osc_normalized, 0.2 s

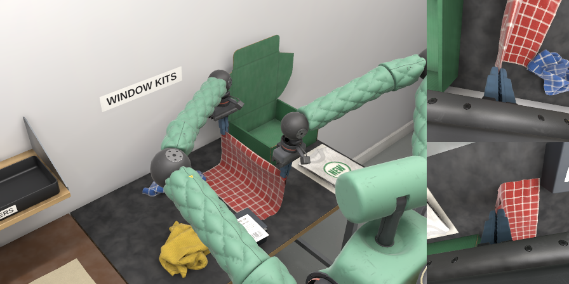R 539 -179 171, 10 1 -99, -1 100 1, 2. L 868 -183 170, -11 0 -99, -1 100 0, 2. Base. Camera -289 776 1223, 63 -50 -59, -62 -78 -2

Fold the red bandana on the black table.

[-0.001, -0.058, 0.178, 0.000, 0.000, 0.000, 1.00, 0.004, -0.036, 0.184, 0.000, 0.000, 0.000, 0.90, 0.000, 0.000, 0.000]
